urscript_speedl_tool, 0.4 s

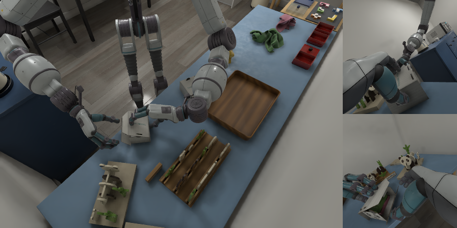R -251 772 423, 82 57 8, 10 -1 -99, 90, tips 21 3 154, 30 113 155, 6 113 154. L -126 750 456, -66 75 -7, 75 66 9, 83, tips 22 -6 153, 30 -110 155, 6 -110 155. Base. Camera 1631, 0 83 56, 100 0 0

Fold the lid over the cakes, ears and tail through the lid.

speedl(in_tool([-0.025, -0.036, 0.048, 0.00, -0.04, 0.23]), a=5) # right
rq_move(62) # right
set_thumb([0.000, 0.000, 0.000]) # right
set_index([0.000, 0.000, 0.000]) # right
set_middle([0.000, 0.000, 0.000]) # right
speedl(in_tool([0.002, 0.003, 0.008, -0.08, -0.01, 0.01]), a=5) # left
rq_move(77) # left
set_thumb([0.000, 0.000, 0.000]) # left
set_index([0.000, 0.000, 0.000]) # left
set_middle([0.000, 0.000, 0.000]) # left
set_base([0.000, 0.000, 0.000])
